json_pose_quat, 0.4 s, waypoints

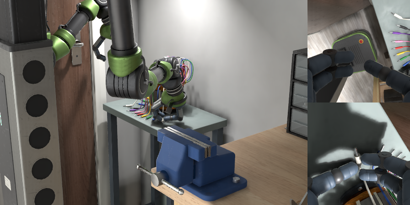R 449 78 6, -5 52 -86, -72 57 39, 2, tips 0 -10 129, 12 11 131, -12 7 129. L 334 272 209, -18 8 -98, 86 -47 -19, 13, tips 0 16 130, 12 -14 131, -12 -14 131. Base. Camera -619 -1354 672, 55 77 -32, 81 -59 -1
{"right": {"position": [0.449, 0.078, 0.006], "rotation": [0.083, -0.384, 0.883, 0.256], "gripper": 0.002, "thumb": [0.000, -0.010, 0.129], "index": [0.012, 0.011, 0.131], "middle": [-0.012, 0.007, 0.129]}, "left": {"position": [0.334, 0.272, 0.209], "rotation": [0.080, -0.855, -0.510, 0.055], "gripper": 0.013, "thumb": [0.000, 0.016, 0.130], "index": [0.012, -0.014, 0.131], "middle": [-0.012, -0.014, 0.131]}, "base": [0.000, 0.000, 0.000]}

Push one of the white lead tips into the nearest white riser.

{"right": {"gripper": 0.014, "thumb": [0.000, -0.016, 0.130], "index": [0.012, 0.016, 0.131], "middle": [-0.012, 0.015, 0.130]}, "left": {"position": [0.335, 0.273, 0.209], "index": [0.012, -0.015, 0.131], "middle": [-0.012, -0.015, 0.131]}}
